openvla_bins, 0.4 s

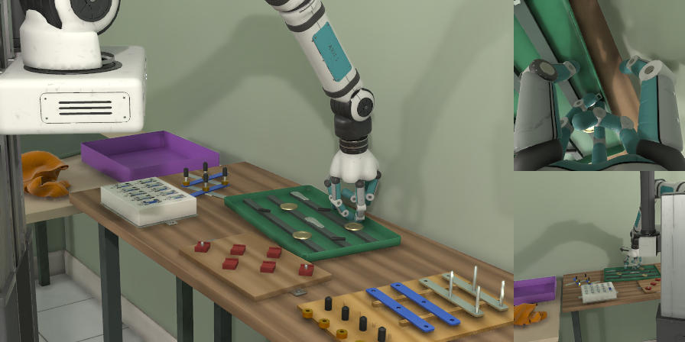R 213 88 1835, 8 90 43, 67 27 -69, 50, tips 0 -59 147, 56 -18 147, -12 -17 94, -12 17 147, -13 -4 147. Camera 634, 1 -96 -29

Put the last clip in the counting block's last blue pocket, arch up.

127 127 128 128 128 128 82 128 128 128 128 128 128 128 128 128 128 128 128 127 128 128
